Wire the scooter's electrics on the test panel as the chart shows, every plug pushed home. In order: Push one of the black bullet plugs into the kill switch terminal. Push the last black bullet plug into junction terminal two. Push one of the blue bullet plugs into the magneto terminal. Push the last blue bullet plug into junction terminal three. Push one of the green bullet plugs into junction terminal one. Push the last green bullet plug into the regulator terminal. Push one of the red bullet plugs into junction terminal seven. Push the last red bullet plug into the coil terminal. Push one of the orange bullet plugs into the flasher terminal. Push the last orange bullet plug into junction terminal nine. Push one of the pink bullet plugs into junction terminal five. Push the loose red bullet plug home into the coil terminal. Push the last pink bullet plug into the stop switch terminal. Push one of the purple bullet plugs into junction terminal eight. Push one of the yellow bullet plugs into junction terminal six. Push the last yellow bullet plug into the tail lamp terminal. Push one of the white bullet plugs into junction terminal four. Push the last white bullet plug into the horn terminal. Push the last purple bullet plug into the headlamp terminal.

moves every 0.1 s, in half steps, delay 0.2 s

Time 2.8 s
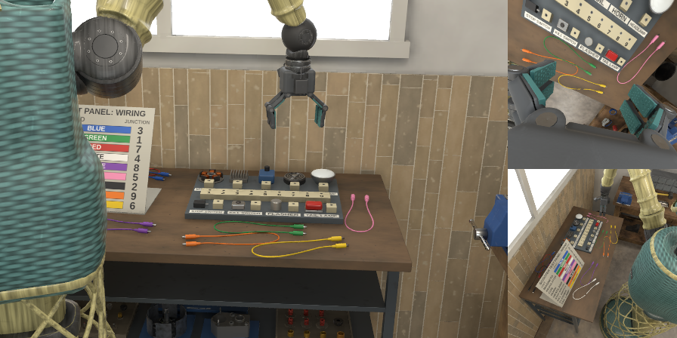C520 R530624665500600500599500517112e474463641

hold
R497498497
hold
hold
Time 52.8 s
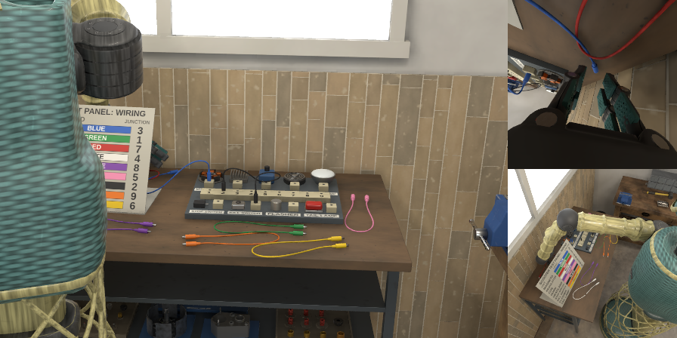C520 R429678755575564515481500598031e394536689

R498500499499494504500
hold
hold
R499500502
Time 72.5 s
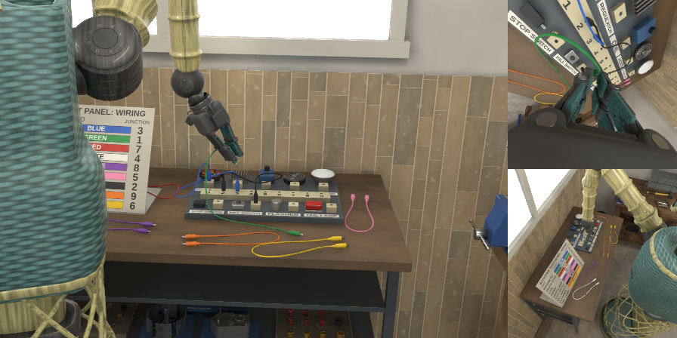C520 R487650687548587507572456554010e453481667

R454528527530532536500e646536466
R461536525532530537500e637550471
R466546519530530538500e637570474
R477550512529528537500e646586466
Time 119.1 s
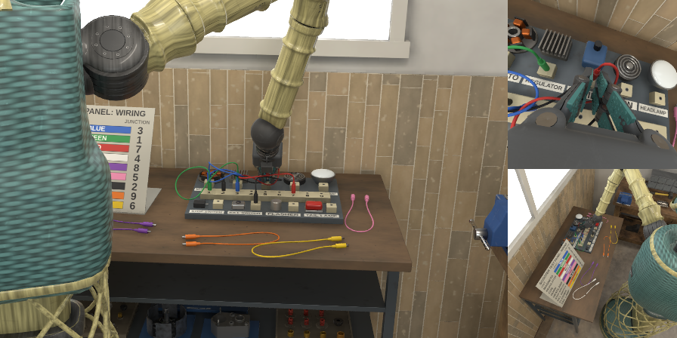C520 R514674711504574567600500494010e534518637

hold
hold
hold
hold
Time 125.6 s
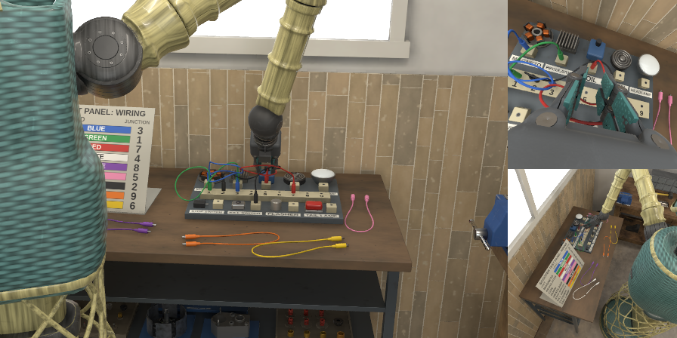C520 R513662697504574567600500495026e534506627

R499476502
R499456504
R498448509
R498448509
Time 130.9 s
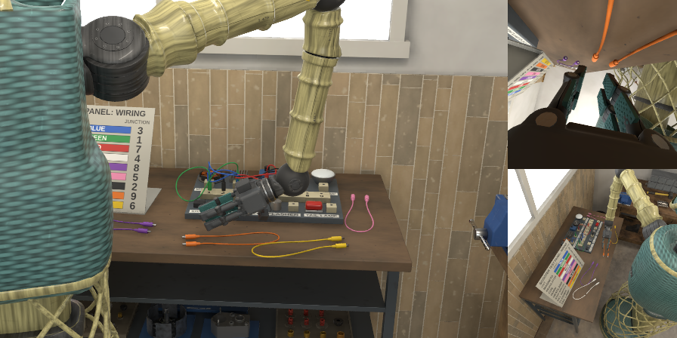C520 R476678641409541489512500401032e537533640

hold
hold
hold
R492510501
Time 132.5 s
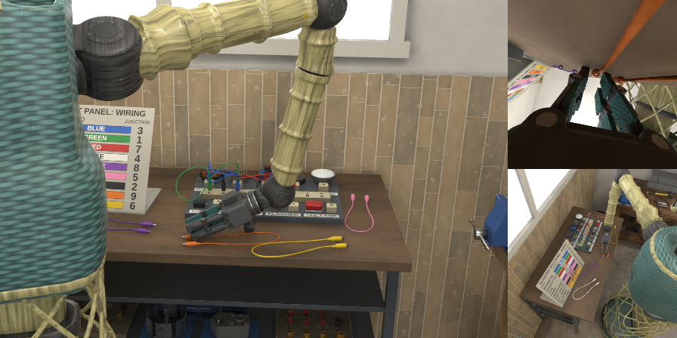C520 R467686641409540488513500401022e540545640

hold
hold
hold
hold
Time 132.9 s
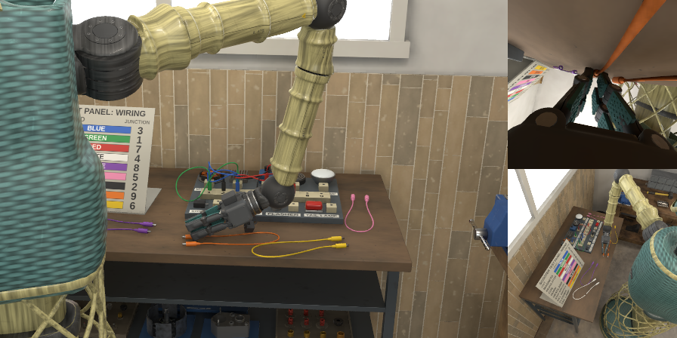C520 R467687641409540488513500401010e539545641

R501476498
R501450498e482444509
R502426501502496494500e459410523
R502414504505494488500e448388522
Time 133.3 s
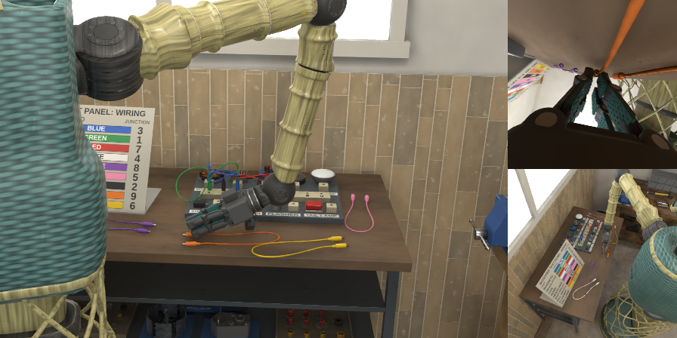C520 R468683641410541488513500401010e539543640

R504414508511490478500e436370517
R508422509517484464500e422358513
R517430511520480457500e411358506
R528438516520480454500
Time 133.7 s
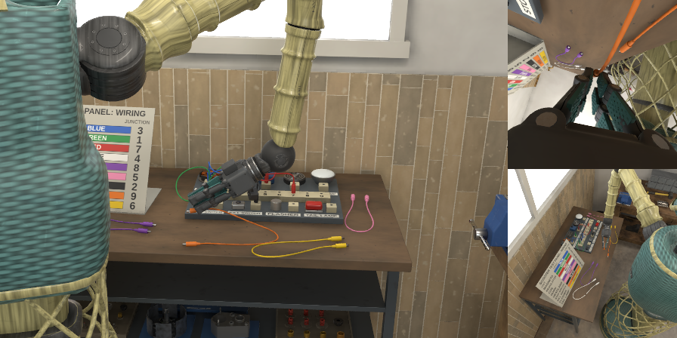C520 R470666643416553487518504402010e529519644

R539448522523480454500
R548460527524478455500
R561472530526476457500
R567482532526476459500
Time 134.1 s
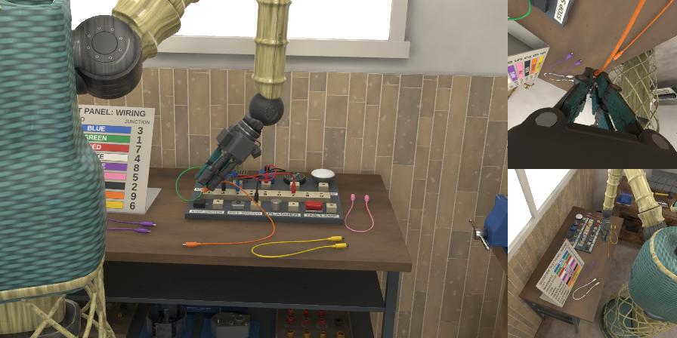C520 R476653647442580488535511407010e510490643

R567488535526476459500
R567492535527474458500
R569496537529474459500
R577498539531472460500
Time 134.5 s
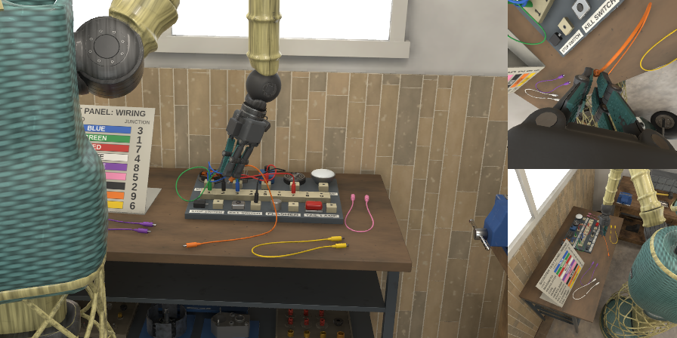C520 R491650654470595497555514418010e500477638

R586502541531470463500
R591508544530468465500
R592520546528468466500
R589538546526466469500
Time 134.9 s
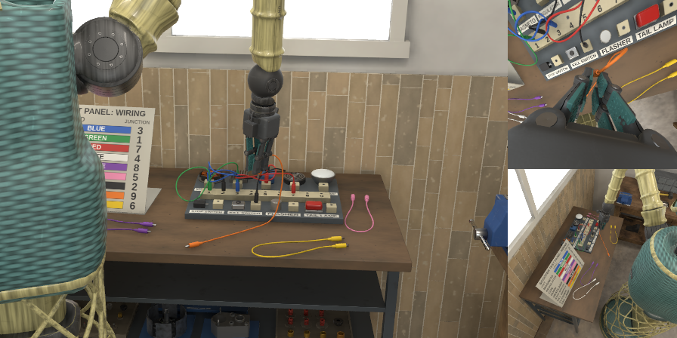C520 R509650662496599515575513435010e505475630

R577564539523464472500
R558588528519464477500
R532588514514472483500
R512566505508484491500
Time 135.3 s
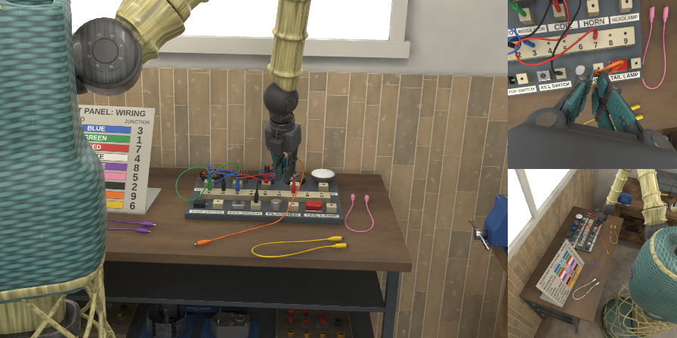C520 R526660671510594533591504459010e523487623

R498536499504494495500
R491512498e513520497
Re505510497
hold
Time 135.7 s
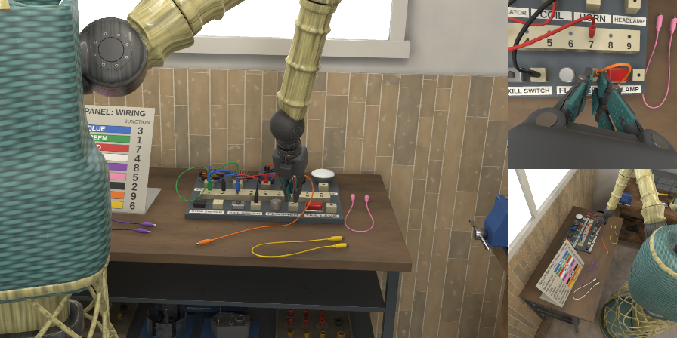C520 R531673672512592538595501469010e535503622

hold
hold
hold
hold
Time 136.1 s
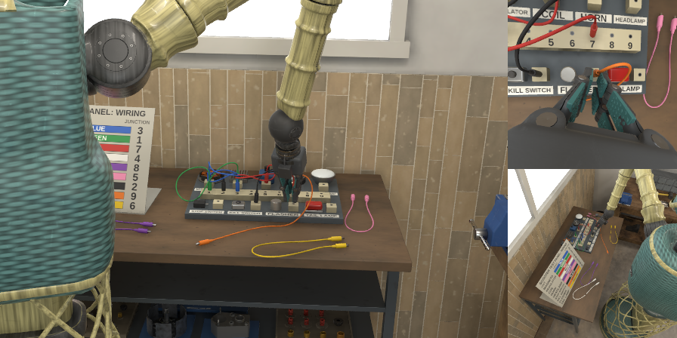C520 R530673672512592538595501469010e534502622

hold
hold
hold
R506504499500500500500
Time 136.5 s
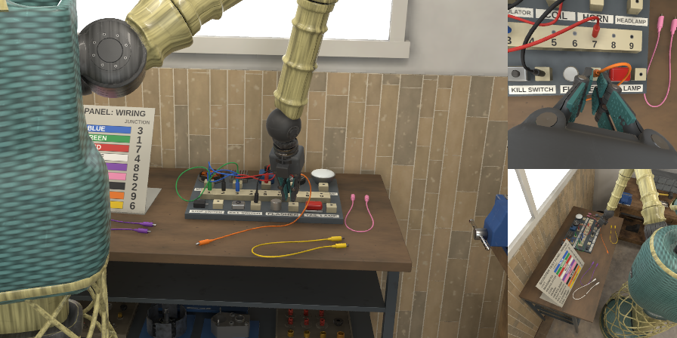C520 R529672672512591538595500469010e534502622

hold
R504504501
hold
hold
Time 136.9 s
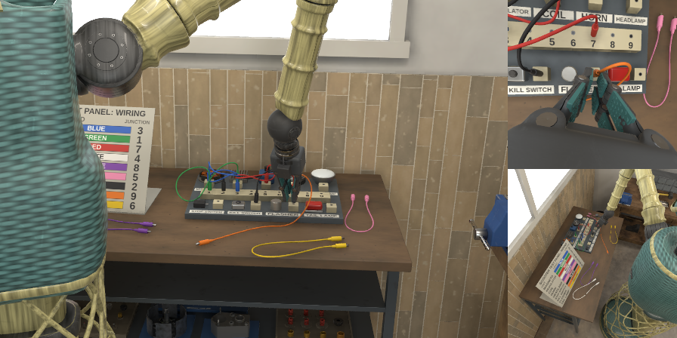C520 R530673672512592538595500469010e535504621

hold
hold
hold
hold
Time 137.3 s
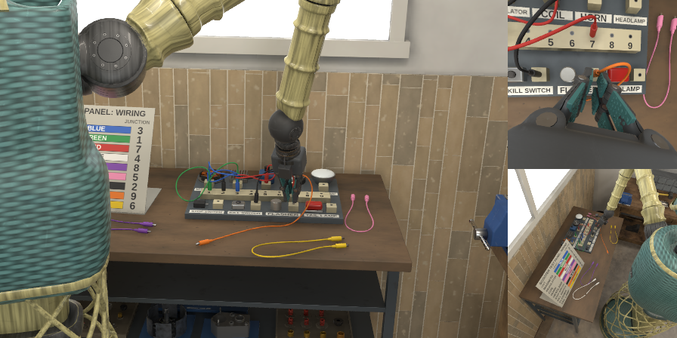C520 R530673672512592538595500469010e535503622

R498498499
hold
hold
hold
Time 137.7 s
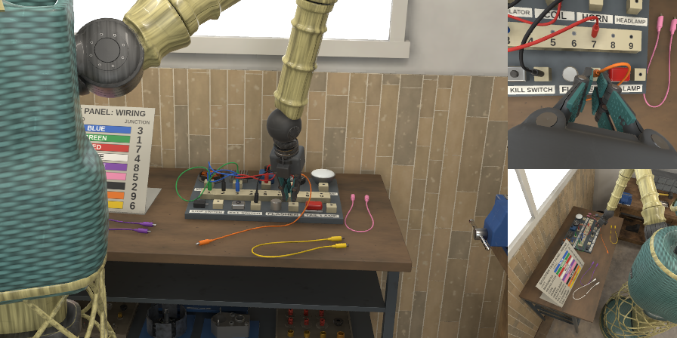C520 R529672672513591538595500469010e535503622

hold
R500500500
hold
hold
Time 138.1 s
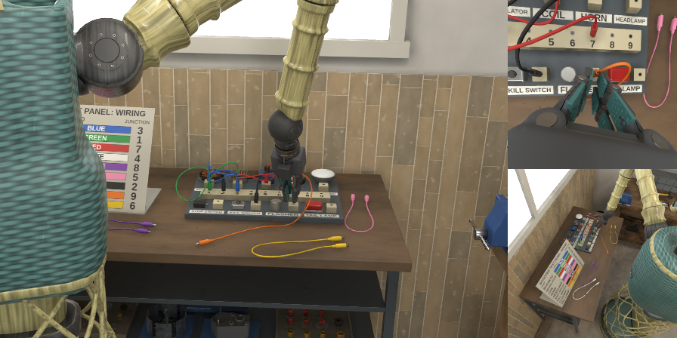C520 R530673672512592538595500469010e535504621

hold
hold
hold
hold
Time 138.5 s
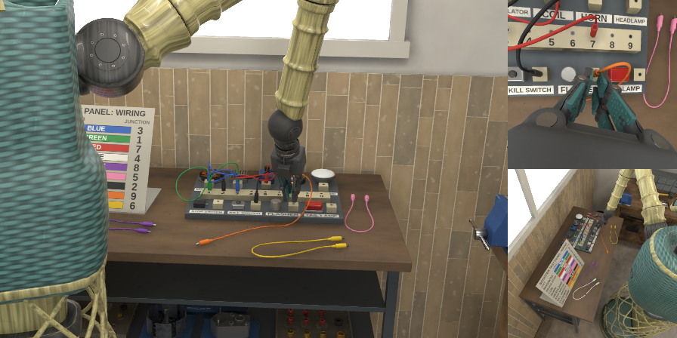C520 R530673672512592538595500469010e535503621

hold
hold
hold
hold
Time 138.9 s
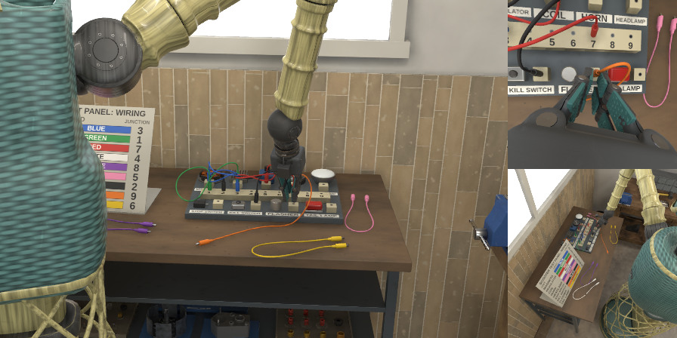C520 R530673672512592538595500469010e535504621

R500498500
hold
hold
R500508500
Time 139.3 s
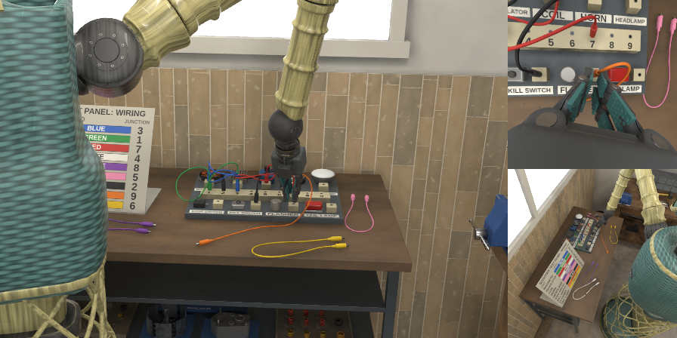C520 R530673672512592538595500469010e535504621

R502516501
R502516501
R499512502
R496510499
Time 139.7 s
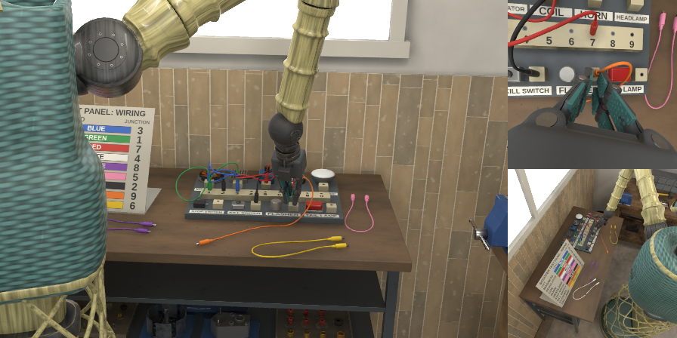C520 R530675672512592538595500469010e536506622

R497512497
R497514497
R500516497
R500518497
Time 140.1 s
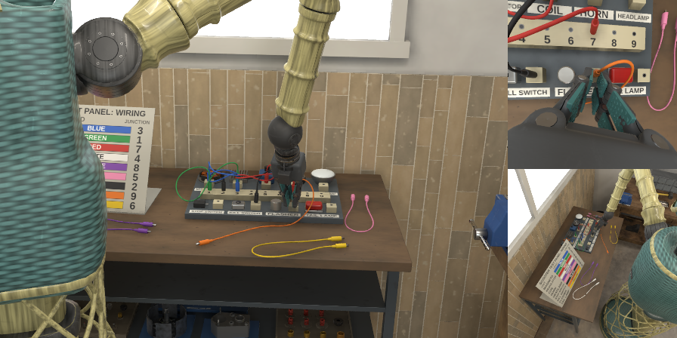C520 R530677673513591539595500469010e538508622

R500518497
hold
hold
hold
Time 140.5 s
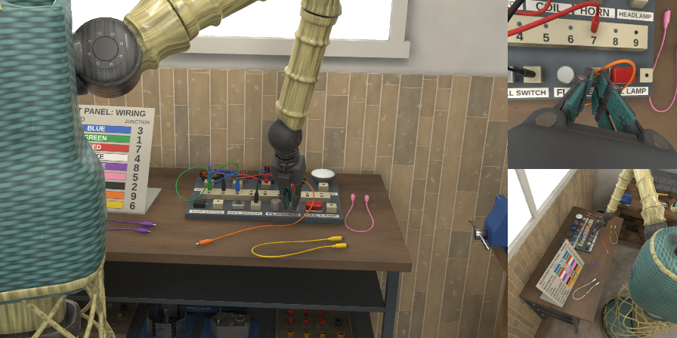C520 R530678673513591540595500469010e539510622

R500506500
R500502500496500502515
hold
R500502497
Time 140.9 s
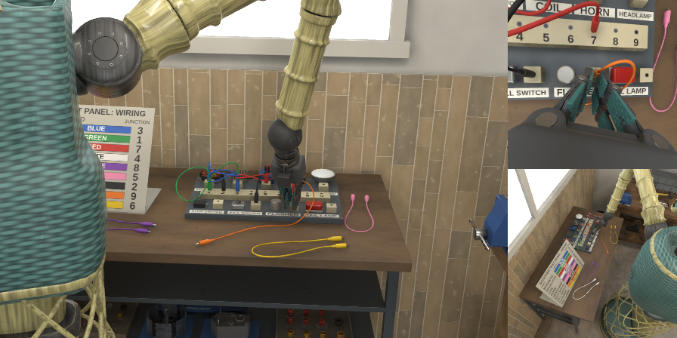C520 R530678673513591539595500469010e539510622

hold
hold
hold
hold
hold
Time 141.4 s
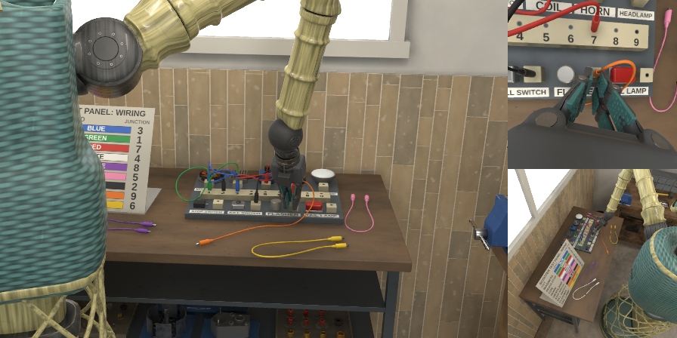C520 R530678672512591539595500469015e538510622

hold
hold
R498476496500500500506
R495450491e483450483
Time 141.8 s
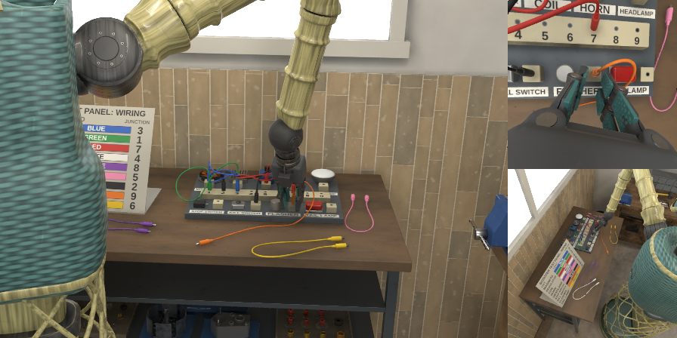C520 R530679672512592538595500469026e538510623

R489420483497502500500e464420480
R484404476493504502500e441398487
R478410476481510507500e411394516
R474426478470518514500
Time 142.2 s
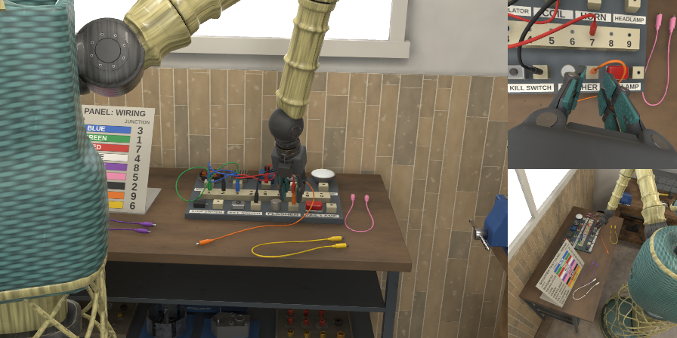C520 R530669670512592538595501468031e534499620

R465434479466522516500
R461438475463524516500
R454444467462528518500
R446450462463530519500e361474585
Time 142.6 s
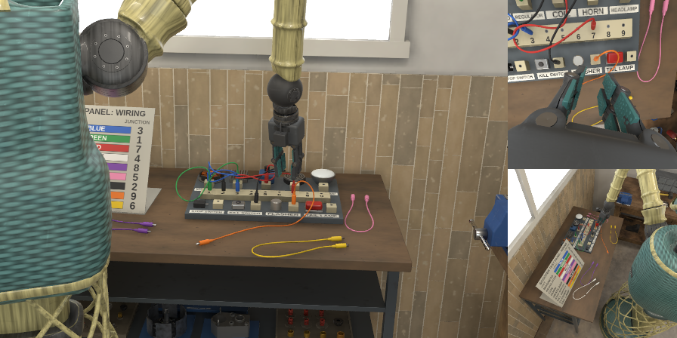C520 R525652665507598519590502457031e510477628

R448464462468528520500
R462482471476522516500
R480498480484512510500
R491500489
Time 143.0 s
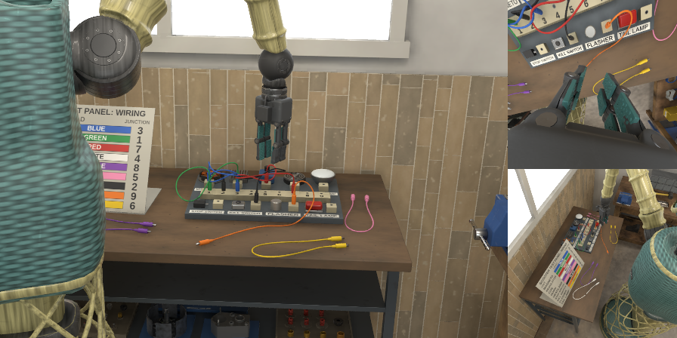C520 R513640658496600494579500439031e481469644

hold
hold
hold
hold
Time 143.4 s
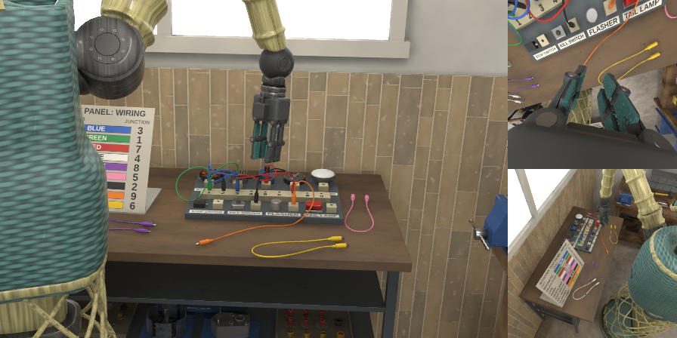C520 R511640655491599488576499435031e476470648

R502502501499502502500
R503502500
R501502498500500500500
hold
